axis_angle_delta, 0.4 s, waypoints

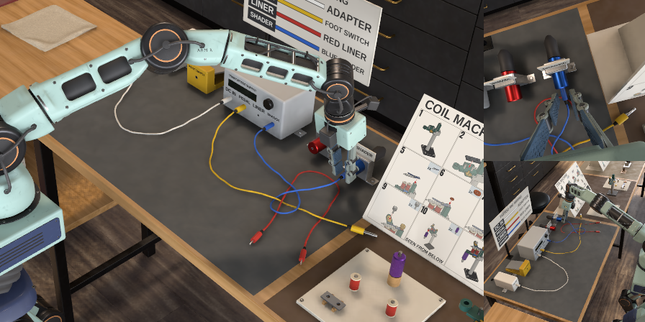R 687 -340 53, 26 -1 -97, -3 -100 0, 26. Base. Camera -510 -1113 1175, 58 53 -62, 70 -72 5

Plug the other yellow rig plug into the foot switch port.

position: -2.1 -0.9 3.1; rotation: 0.38 0.84 0.39 0.3
base: 0.0 0.0 0.0
